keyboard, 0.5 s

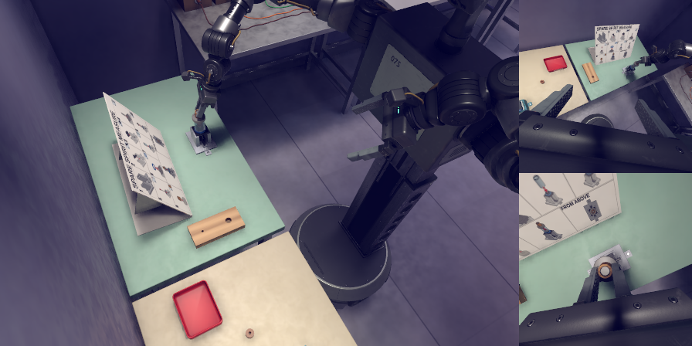R -163 994 953, -35 93 -8, -23 0 97, 23. L 242 584 518, -64 73 24, 18 -16 97, 110. Base. Camera 1162, 5 82 57, 100 -6 0

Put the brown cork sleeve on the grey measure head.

R> r12 z15
